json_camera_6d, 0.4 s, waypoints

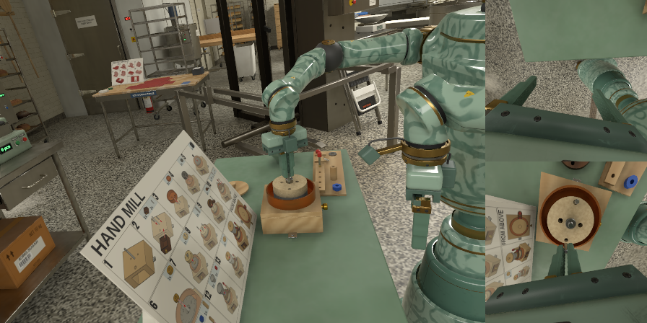R 124 29 920, 14 90 41, 94 -25 23, 7. L 307 104 586, 14 90 41, 40 -43 81, 108. Base. Camera 598, -14 -90 -41
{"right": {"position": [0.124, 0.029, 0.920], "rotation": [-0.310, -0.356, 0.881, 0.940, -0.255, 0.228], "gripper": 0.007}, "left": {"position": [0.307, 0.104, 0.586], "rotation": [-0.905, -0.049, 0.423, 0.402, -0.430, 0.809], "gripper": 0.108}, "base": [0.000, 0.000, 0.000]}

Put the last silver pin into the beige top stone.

{"right": {"position": [0.124, 0.032, 0.921], "rotation": [-0.310, -0.357, 0.881, 0.940, -0.251, 0.229], "gripper": 0.000}, "left": {"position": [0.307, 0.104, 0.586], "rotation": [-0.905, -0.049, 0.423, 0.401, -0.430, 0.809], "gripper": 0.108}, "base": [0.000, 0.000, 0.000]}
